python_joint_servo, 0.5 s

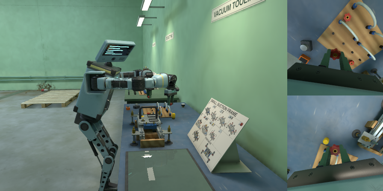R joints 110 21 -86 59 88 -94 -94, 626 -176 149, -1 0 -100, -73 -68 1, 28. L joints 111 33 -88 108 -88 92 112, 451 119 145, 0 -1 -100, 60 -80 1, 28. Torso joints 458. Base. Camera 433 -1670 529, -2 98 -20, 100 2 -1
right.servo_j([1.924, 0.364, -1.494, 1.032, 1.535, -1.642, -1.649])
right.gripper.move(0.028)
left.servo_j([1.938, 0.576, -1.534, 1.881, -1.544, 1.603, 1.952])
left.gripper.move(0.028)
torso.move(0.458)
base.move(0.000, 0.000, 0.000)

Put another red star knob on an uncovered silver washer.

right.servo_j([1.924, 0.362, -1.494, 1.034, 1.535, -1.644, -1.646])
right.gripper.move(0.000)
left.servo_j([1.938, 0.579, -1.534, 1.885, -1.545, 1.603, 1.954])
left.gripper.move(0.000)
base.move(0.014, -0.076, -0.196)
